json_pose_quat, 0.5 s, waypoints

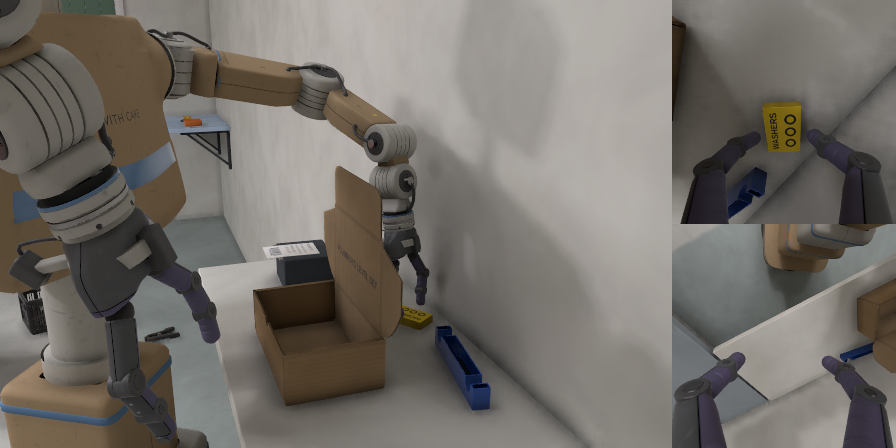R 336 -311 252, 25 26 -93, -7 97 25, 89, tips 0 -53 146, 0 53 147. L 456 337 34, 16 -9 -98, 46 89 0, 53, tips 0 35 146, 0 -35 147. Base. Camera 555 -710 509, -21 93 -29, 98 22 -1
{"right": {"position": [0.336, -0.311, 0.252], "rotation": [0.130, -0.016, 0.983, 0.128], "gripper": 0.089, "thumb": [0.000, -0.053, 0.146], "index": [0.000, 0.053, 0.147]}, "left": {"position": [0.456, 0.337, 0.034], "rotation": [0.090, 0.237, 0.967, -0.024], "gripper": 0.053, "thumb": [0.000, 0.035, 0.146], "index": [0.000, -0.035, 0.147]}, "base": [0.000, 0.000, 0.000]}

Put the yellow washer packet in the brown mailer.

{"right": {"position": [0.335, -0.311, 0.252], "rotation": [0.130, -0.015, 0.983, 0.127], "gripper": 0.091}, "left": {"position": [0.457, 0.336, 0.019], "rotation": [0.092, 0.237, 0.967, -0.024], "gripper": 0.027, "thumb": [0.000, 0.024, 0.145], "index": [0.000, -0.021, 0.145]}, "base": [0.000, 0.000, -0.001]}
